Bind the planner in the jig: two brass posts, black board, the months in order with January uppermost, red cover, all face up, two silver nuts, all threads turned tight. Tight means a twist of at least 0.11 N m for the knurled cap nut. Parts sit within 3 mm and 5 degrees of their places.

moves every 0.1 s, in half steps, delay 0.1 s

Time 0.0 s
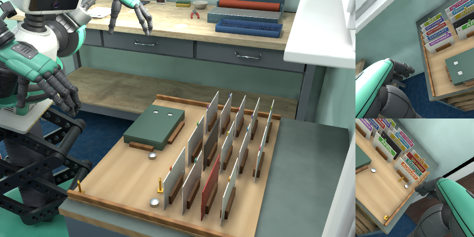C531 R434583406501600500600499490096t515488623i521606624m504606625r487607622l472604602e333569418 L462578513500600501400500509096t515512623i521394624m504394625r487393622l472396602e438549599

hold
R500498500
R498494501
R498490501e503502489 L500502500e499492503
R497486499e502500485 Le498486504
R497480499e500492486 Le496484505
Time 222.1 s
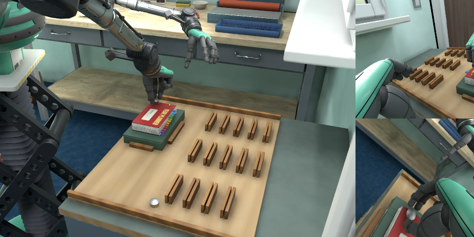C531 R483622486502600504528496596023t515528624i524566625m507567625r490541563l478539557e449524400 L516609527489578438442545568096t515512623i521394624m504394625r487393622l472396602e429567587

R498498501500480500500
R499500503500482500500r500499501e494544483
R500502500500482500500r500499501l501500501
R502500499500482500500
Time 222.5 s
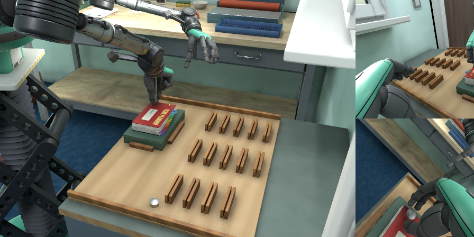C531 R482622486501600503514496599025t515527625i524567626m507567625r490541565l478539559e447534395 L516610527489578438442545568096t515512623i521394624m504394625r487393622l472396602e429567586

R502496499500474500500e497542495
R501500497500444500500
R503502498500414500500
R504498502500400500500
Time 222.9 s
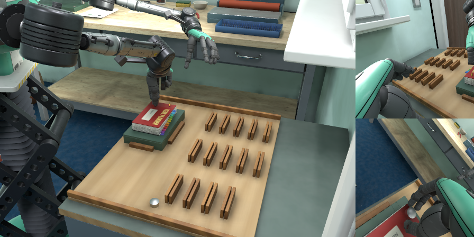C531 R483622486500600503481497598025t515527625i524566626m507567625r490540566l479539560e447544394 L516609527489578438442545568096t515512623i521394624m504394625r487393622l472396602e429567587

R501500502500396500500
R501502502500396500500e532514600
R501502502500402500500
R501500502498422501500
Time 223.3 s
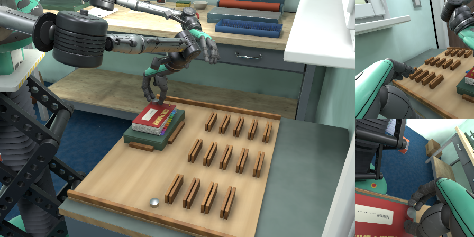C531 R483622486498600503419496558025t515527625i524566626m507567625r490540566l479539560e453551411 L516609527489578438442545568096t515512623i521394624m504394625r487393622l472396602e429567587

R500502500497446499500
R502502499499470498500
R502502499499488498500
hold
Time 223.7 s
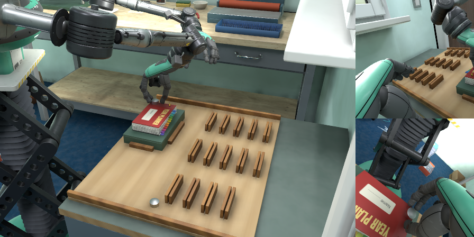C531 R483622486497600502404496527025t515527625i524566626m507567625r490540566l479539560e456552424 L516609527489578438442545568096t515512623i521394624m504394625r487393622l472396602e429567587

hold
hold
Rt500504500i500496500m500497501
R499500498t500505500m500496501
R499500498500502500500t500504499i499497499m500499499
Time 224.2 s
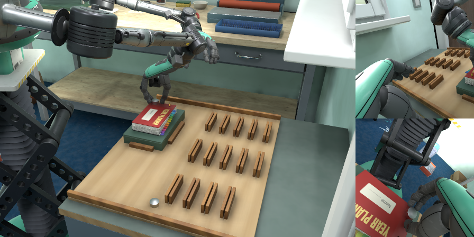C531 R483622486497600502404497526021t515529625i524564626m507565626r490540566l479539560e456552425 L516609527489578438442545568096t515512623i521394624m504394625r487393622l472396602e429567587

R499500498500508500500t501511497i499494498m499496498r500500498l500500498
R499498498500522500500t500501500i500499500m500497500r500500501l500499500e501494478
R500498500500540500500t500502500i500498500m500497500r500500501
R499500498500568500500t501508498i499495499m500495498r500500499l500500499
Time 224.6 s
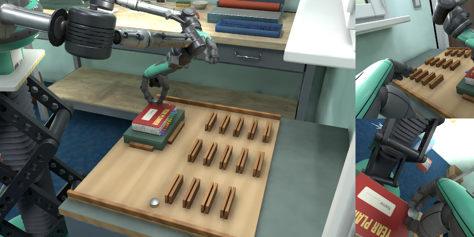C531 R483622486497600502407497538016t515531624i524562625m506564626r490540566l479539559e456552422 L516609527488578438442545568096t515512623i521394624m504394625r487393622l472396602e429567587

R498500497500592500500t501513496i499494498m499493497r500500497l501500497e476494406
R498500497500602500500t501509497i499496499m500495498
R497498499500602500500t501508498r500500497l501501497e466480408
R496500500502600499500t501506499m500496499r500500497
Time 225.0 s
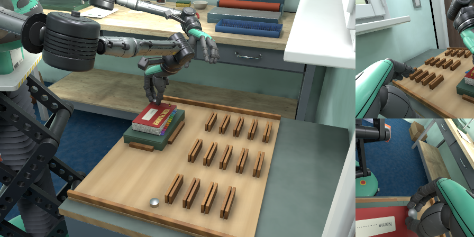C531 R483622486499600503451497587014t515533624i524561625m506564625r490540563l479539557e451550405 L516609527489578438442545568096t515512623i521394624m504394625r487393622l472396602e429567587

R498500501501596497500t500505499i500498499l500500498e476450444
R498498501502576499500t501504499m500497499r500501497l500501498
R497498499503554501500t501503499i500499500r500501498e497448492
R498500501500542500500t501502499r500501500l500501500
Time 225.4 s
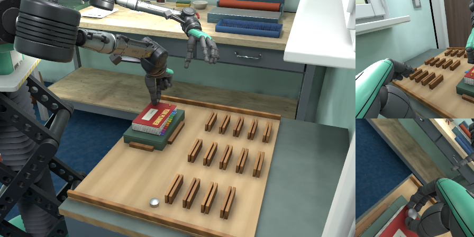C531 R483622486501600504511496599015t515532624i524561625m506564626r490540559l479540554e446541393 L516609527489578438442546568096t515512623i521394624m504394625r487393622l472396602e429567587

R500500500500540500500m500498499r500501502l500500502
R497500499500540500500i500499500r500500502e507456519
R496500500499544503500t500504499m500497499
R498500501499548503500
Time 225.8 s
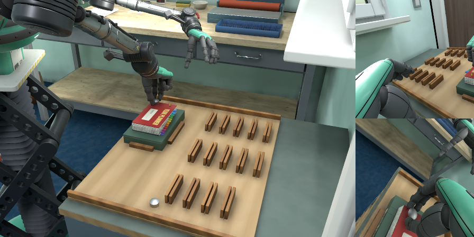C531 R482622486502600503540496592016t515532624i524561626m507564625r490541561l479540555e447531395 L516609527488578438442545568096t515512623i521394624m504394625r487393622l472396602e429567587

R502500499500554500500t501504499
R502500499499558498500t501505499i499499499m499496498r500501499
R501500502499574498500i499498499l500500499e503550508
R501500502499592498500t501505499m499495499r500501498
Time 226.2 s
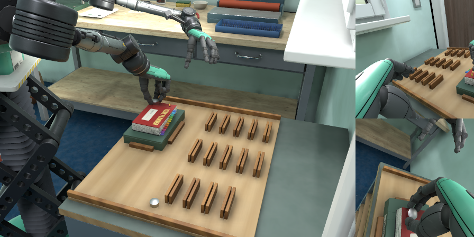C531 R482622486502600502574497567015t515532624i524561625m506564625r490541561l479540555e445540392 L516609527489578438442545568096t515512623i521394624m504394625r487393622l472396602e429567587

R500498504501600497500t501508498i500497499l500500498e525544555
R500500504499602498500m500494498r499501497l500501498
R502500503499602498500l501501498e531540587
R500500504498602501500t500506499m500495498l500501498
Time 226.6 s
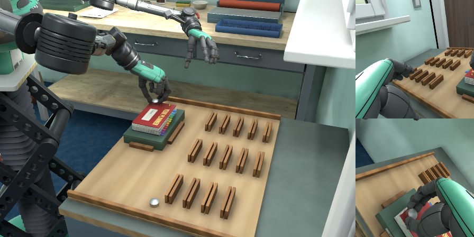C531 R482622487504600501600496500014t515532624i524560625m506563625r490542558l478541553e450550402 L516609527489578438442545568096t515512623i521394624m504394625r487393622l472396602e429567587

R500500504498602501500i499498500m500496499r500500499l500500499e516542594
R499500503498600501500t500505499i499499500e512530590
R499500503498584501500t501504499m500497499r500500501l501499501e510506576
R498500501498562501500t501503499i500500499r500499502l501499502e510488557
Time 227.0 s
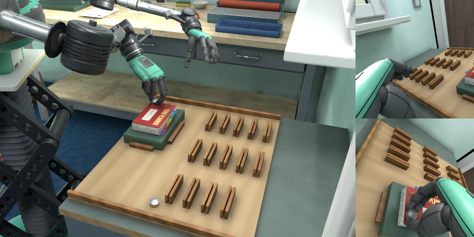C531 R482622487503600499573497432015t515532624i523560625m506564626r490542557l478541552e454559420 L516609527489578438442545568096t515512623i521394624m504394625r487393622l472396602e429567587

R498498501498534501500t501502500i500501500m500497499r500499503l501499503
Rt500501500m500498499r500499503
R500500500500502500500t500502500r500499503l500500502
Ri500499500l500500502
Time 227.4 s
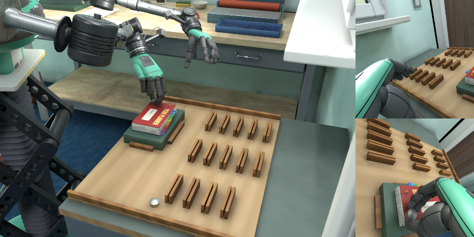C531 R482622488502600497557497418016t515531625i524562625m506564626r490541561l479540555e455557428 L516609527488578438442545568096t515512623i521394624m504394625r487393622l472396602e429567587

Rt500502499
R500500500500498500500t500501500i500499500m500499500r500500499l501500500e503488501
Rt500499500i500501500m500501500l500500499e506482501
R500498500t500498500i500502500
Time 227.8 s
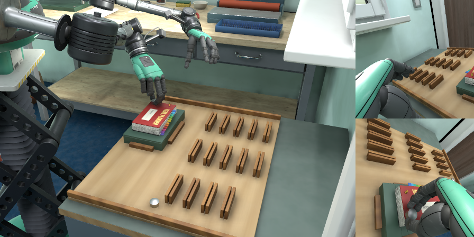C531 R483622488502600497557497418017t515531625i524561625m506564626r490541562l479540556e455556428 L516609527489578438442545568096t515512623i521394624m504394625r487393622l472396602e429567587

R497498499500496500500t500498500i500503500m500502500l500500499e503486501
R499496498500480500500t500497500i500503500m500503500e504478491
R499496498500460500500t500497500i500503500m500503500
R499498498500434500500m500501500r500500501l501500501
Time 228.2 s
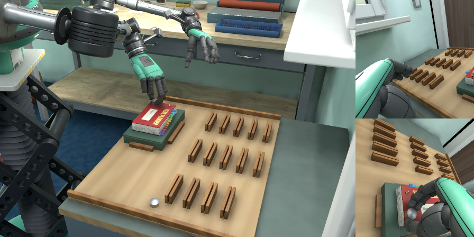C531 R482622488503600497566496425022t515528625i524565625m506567626r490541561l478540555e456553427 L516609527489578438442546568096t515512623i521394624m504394625r487393622l472396602e429567587

R499498498500412500500r500500502l501499502
R498498497500400500500r500499503l501499504
R498498497501398502500r500500502l500499502
R498498497501398502500r500500502l500500502e474460410
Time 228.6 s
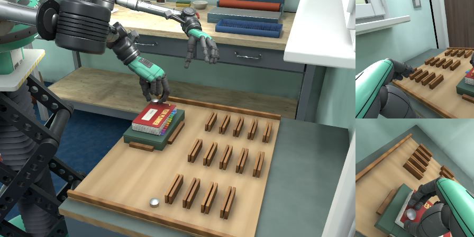C531 R482622487504600499598496481025t515527625i524566625m506567626r490540564l479539558e455546414 L516609527489578438442546568096t515512623i521394624m504394625r487393622l472396602e429567587

R498498497503398501500r500500502
R500500496503398501500e468460430
R501500497503400501500
R501498497503410501500e489440486
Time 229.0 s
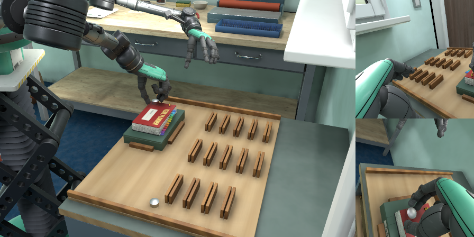C531 R482622487503600501584497554025t515527625i524566625m506567626r490540566l479539559e449538397 L516609527489578438442545568096t515512623i521394624m504394625r487393622l472396602e429567587

R502498499503422501500
R502498499501432502500
R502498499501452502500e513410572
R506494498502474499500m500499499e505454542 Le502500499
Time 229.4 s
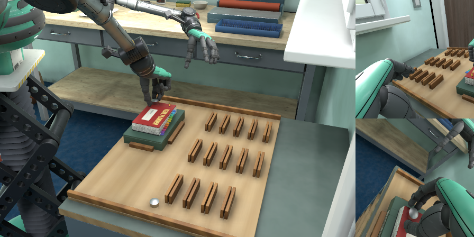C531 R482622486501600503542497591025t515527625i524566625m506568626r490540566l479539559e449522401 L516609527489578438442545568096t515512623i521394624m504394625r487393622l472396602e429567587

R505498504501484497500
R503500501499484498500
R500500496500484500500
R501498494501484502500
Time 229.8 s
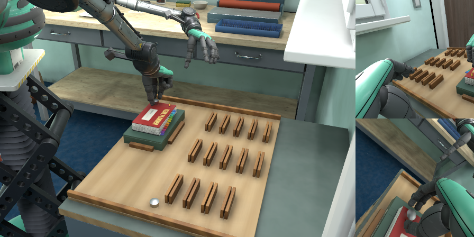C531 R483622487502600503530496595025t515527625i524566625m506567625r490540566l479539559e449522402 L516609527489578438442545568096t515512623i521394624m504394625r487393622l472396602e429567587

R500498500500484500500e490556466
R500500500500484500500
R500500500500482500500
R500500500500484500500
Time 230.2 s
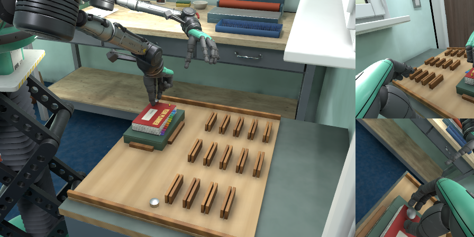C531 R483622486501600503518496598025t515527625i524566625m506567625r490540566l479539559e447533395 L516609527489578438442545568096t515512623i521394624m504394625r487393622l472396602e429567587

R500500500500484500500
R500500500500484500500e496530493
R502500499500468500500
R502500499500434500500
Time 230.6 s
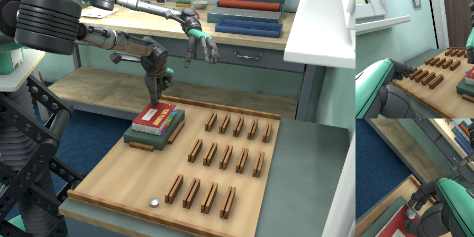C531 R483622486501600503504497600025t515527625i524566625m506567625r490540566l479539559e447539394 L516609527489578438442545568096t515512623i521394624m504394625r487393622l472396602e429567587

R500500500500408500500
R503500501503398501500
R504500502501396502500e533522590
R501500502500396500500
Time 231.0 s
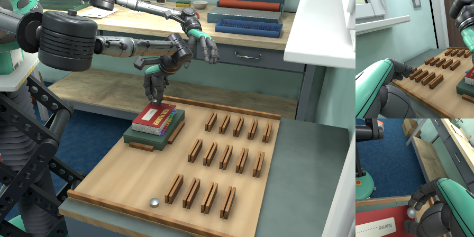C531 R483622486498600504441496581025t515527625i524566625m506567625r490540566l479539559e450549403 L516609527489578438442545568096t515512623i521394624m504394625r487393622l472396602e429567587

R501500502499408498500
R501502502499430498500e516498578
R500502500497454499500
R502500499497476499500
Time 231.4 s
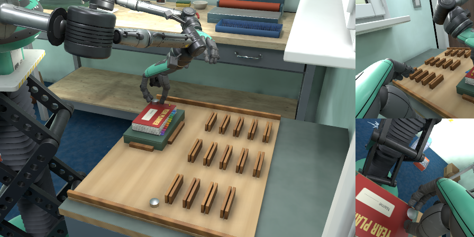C531 R483622486496600503406496533025t515527625i524566625m506567625r490540566l479539559e456551421 L516609527489578438442545568096t515512623i521394624m504394625r487393622l472396602e429567587

R502500499
hold
R499500498499500498500
R500500500
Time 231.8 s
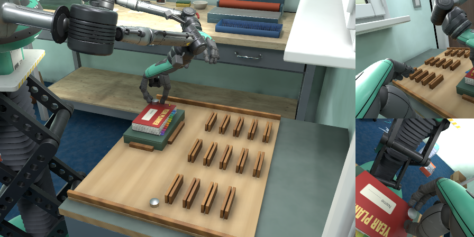C531 R483622486496600502404496526025t515527625i524566625m506567625r490540566l479539559e456551425 L516609527489578438442545568096t515512623i521394624m504394625r487393622l472396602e429567587

hold
hold
Rt500505500i500496500m500496501
R500500500500502500500
Rt500504499i500499500m500499500
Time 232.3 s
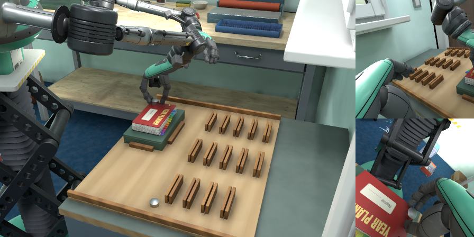C531 R483622486497600501404497526023t515528625i524565625m506566625r490540566l479539559e456551425 L516609527489578438442545568096t515512623i521394624m504394625r487393622l472396602e429567587

R500500500500506500500t501509497i499497499m500497498r500500499l500500499
R500500500500522500500t500501500i500499500m500497499r500500501l500500501
R499500498500542500500t500501500i500498500
R499500498500568500500t500507498i500495499m500494498r500501498l501501499e486496429
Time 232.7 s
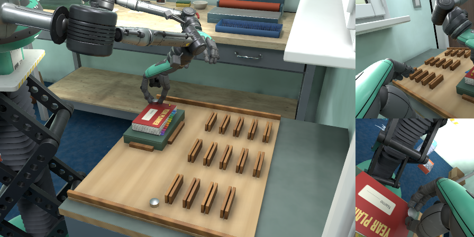C531 R483622486497600501406497534016t515532624i523563625m506564625r490540565l478539559e456551423 L516609527489578438442546568096t515512623i521394624m504394625r487393622l472396602e429567587

R498500497500590500500t501515495i499493498m499492497r500500497l501500497
R496498498500600500500t501512496i499495498m499494497r500500497l501500497e469486399
R497500499502602499500t501509498i499497499m500495498r500500497l501500497
R497500499502602499500t501507498i499498499r500500497e467470421
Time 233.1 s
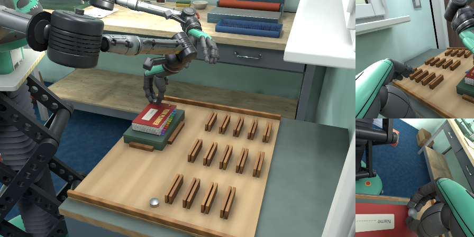C531 R483622486498600502443497582014t515533624i524561625m506564625r490540563l479539557e451550405 L516609527489578438442545568096t515512623i521394624m504394625r487393622l472396602e429567587

R497498499500596500500r500500497l500500498e478446446
R498498501502576499500r500500497l500500498
R498500501502554499500t501507498l500500498e497446492
R498498501500542500500r500501497l500501498
